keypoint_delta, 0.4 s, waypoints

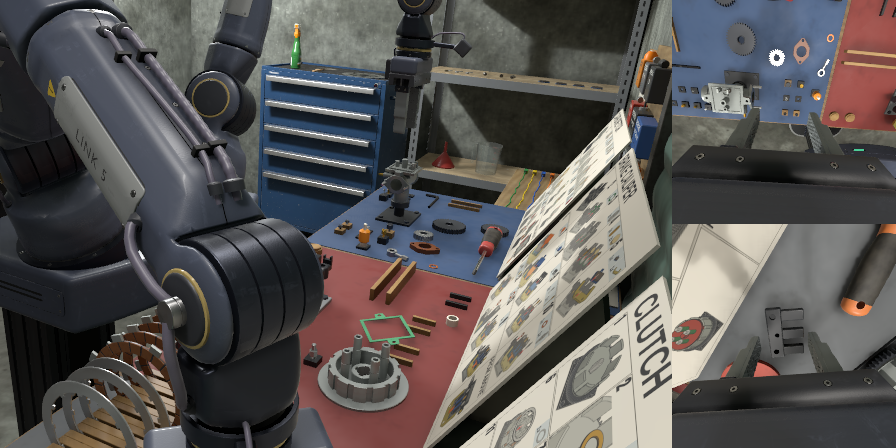R -40 370 289, 0 100 0, -95 0 -30, 59. L 143 186 1080, 0 100 0, -40 0 -92, 60. Base. Camera 411, 3 34 94, 100 -8 0

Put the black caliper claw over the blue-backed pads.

R498527499500499501500499502 L500500500 B500500500
